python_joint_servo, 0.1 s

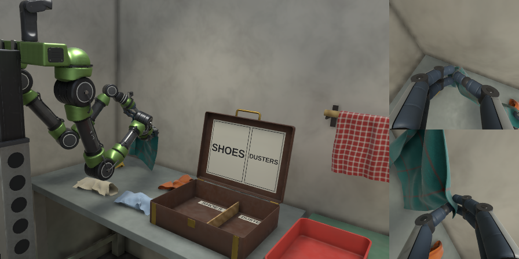R joints -4 13 114 25 -95 13, 678 -110 1046, 92 27 -29, 38 -38 85, 0, tips 0 -4 146, 12 5 147, -12 5 147. L joints -18 30 112 10 -86 112, 696 73 1132, 68 26 -68, 32 -95 -5, 0, tips 0 7 143, 12 -8 145, -12 -7 145. Torso joints 608. Base. Camera -730 -1378 1532, 80 56 -23, 58 -81 5
right.servo_j([-0.061, 0.231, 1.995, 0.431, -1.650, 0.224])
right.gripper.move(0.000)
right.move_thumb(0.000, -0.004, 0.146)
right.move_index(0.012, 0.005, 0.147)
right.move_middle(-0.012, 0.005, 0.147)
left.servo_j([-0.308, 0.518, 1.959, 0.170, -1.501, 1.950])
left.gripper.move(0.000)
left.move_thumb(0.000, 0.007, 0.143)
left.move_index(0.012, -0.008, 0.145)
left.move_middle(-0.012, -0.007, 0.145)
torso.move(0.608)
base.move(0.000, 0.000, 0.000)

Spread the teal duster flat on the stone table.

right.servo_j([-0.061, 0.284, 1.999, 0.321, -1.732, 0.122])
right.move_thumb(0.000, 0.012, 0.138)
right.move_index(0.012, -0.007, 0.141)
right.move_middle(-0.012, -0.007, 0.141)
left.servo_j([-0.257, 0.518, 1.940, 0.316, -1.526, 1.884])
left.move_thumb(0.000, 0.001, 0.140)
left.move_index(0.012, -0.003, 0.143)
left.move_middle(-0.012, -0.002, 0.142)
